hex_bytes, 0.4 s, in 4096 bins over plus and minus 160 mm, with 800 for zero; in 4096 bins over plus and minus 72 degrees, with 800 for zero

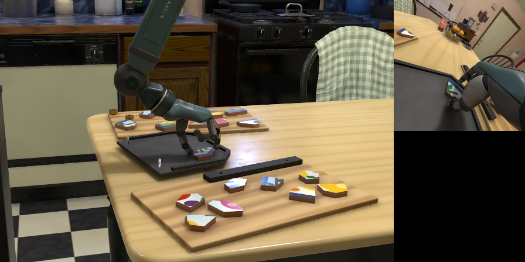R 22 412 1215, 25 96 17, 97 -24 -2, 30, tips 15 15 124, 15 78 125, 6 44 74. Base. Camera 1198, 1 29 96, 100 -2 0

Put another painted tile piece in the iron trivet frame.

80782680D800800800AD1800800800800800800800800800800800800
